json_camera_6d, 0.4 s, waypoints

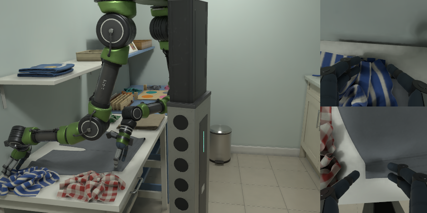R -194 260 1316, -22 92 32, 19 -28 94, 56, tips 0 -37 145, 12 36 146, -12 36 146. L -686 298 1304, -48 83 28, 20 -21 96, 52, tips 0 35 145, 12 -33 146, -12 -34 147. Base. Camera 1451, -3 -96 -28
{"right": {"position": [-0.194, 0.260, 1.316], "rotation": [-0.956, -0.269, 0.115, 0.191, -0.278, 0.941], "gripper": 0.056, "thumb": [0.000, -0.037, 0.145], "index": [0.012, 0.036, 0.146], "middle": [-0.012, 0.036, 0.146]}, "left": {"position": [-0.686, 0.298, 1.304], "rotation": [-0.855, -0.515, 0.062, 0.196, -0.211, 0.958], "gripper": 0.052, "thumb": [0.000, 0.035, 0.145], "index": [0.012, -0.033, 0.146], "middle": [-0.012, -0.034, 0.147]}, "base": [0.000, 0.000, 0.000]}

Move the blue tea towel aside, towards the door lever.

{"right": {"position": [-0.194, 0.260, 1.316], "rotation": [-0.956, -0.269, 0.115, 0.191, -0.278, 0.941], "gripper": 0.056, "thumb": [0.000, -0.037, 0.146], "index": [0.012, 0.036, 0.146], "middle": [-0.012, 0.036, 0.146]}, "left": {"position": [-0.686, 0.300, 1.305], "rotation": [-0.855, -0.514, 0.062, 0.196, -0.211, 0.957], "gripper": 0.043, "thumb": [0.000, 0.032, 0.145], "index": [0.012, -0.031, 0.146], "middle": [-0.012, -0.031, 0.146]}, "base": [0.000, 0.000, 0.000]}
